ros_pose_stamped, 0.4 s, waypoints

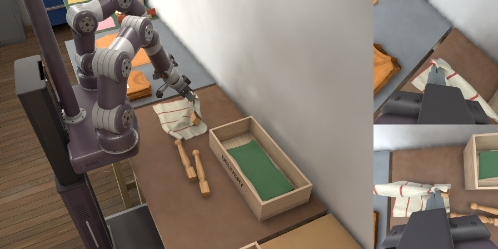R 425 83 987, 49 8 -87, 16 -99 0, 2. L 424 296 984, 42 26 -87, 52 -85 0, 2. Base. Camera -5 -1073 1923, 25 71 -66, 92 -38 -6
right_pose: {position: {x: 0.4246, y: 0.0827, z: 0.9875}, orientation: {x: -0.963, y: -0.076, z: -0.257, w: 0.022}}
right_gripper: {position: 0.0023}
left_pose: {position: {x: 0.4241, y: 0.2963, z: 0.9844}, orientation: {x: -0.931, y: -0.263, z: -0.244, w: 0.069}}
left_gripper: {position: 0.0019}
base: {forward: 0.0000, left: 0.0000, turn_left: 0.000}

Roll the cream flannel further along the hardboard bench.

right_pose: {position: {x: 0.4729, y: 0.0806, z: 0.9495}, orientation: {x: -0.970, y: -0.076, z: -0.231, w: 0.021}}
right_gripper: {position: 0.0007}
left_pose: {position: {x: 0.4716, y: 0.2943, z: 0.9461}, orientation: {x: -0.939, y: -0.257, z: -0.220, w: 0.061}}
left_gripper: {position: 0.0000}
base: {forward: 0.0001, left: 0.0000, turn_left: 0.000}
